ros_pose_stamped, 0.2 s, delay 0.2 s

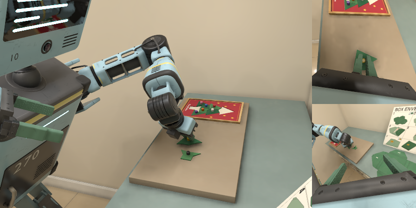R 352 -169 297, 58 64 -50, 73 -68 -3, 110. L 502 277 48, 20 61 -76, 95 -30 0, 11. Base. Camera 727 -542 522, -35 85 -38, 93 36 -5
right_pose: {position: {x: 0.3522, y: -0.1693, z: 0.2967}, orientation: {x: -0.797, y: -0.337, z: -0.454, w: 0.212}}
right_gripper: {position: 0.1100}
left_pose: {position: {x: 0.5020, y: 0.2765, z: 0.0475}, orientation: {x: -0.758, y: -0.555, z: -0.278, w: 0.201}}
left_gripper: {position: 0.0109}
base: {forward: 0.0000, left: 0.0000, turn_left: 0.000}

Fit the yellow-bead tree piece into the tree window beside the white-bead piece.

right_pose: {position: {x: 0.3517, y: -0.1691, z: 0.2970}, orientation: {x: -0.797, y: -0.337, z: -0.454, w: 0.212}}
left_pose: {position: {x: 0.5114, y: 0.3115, z: 0.0690}, orientation: {x: -0.818, y: -0.464, z: -0.298, w: 0.164}}
left_gripper: {position: 0.0001}
base: {forward: -0.0001, left: 0.0002, turn_left: 0.000}
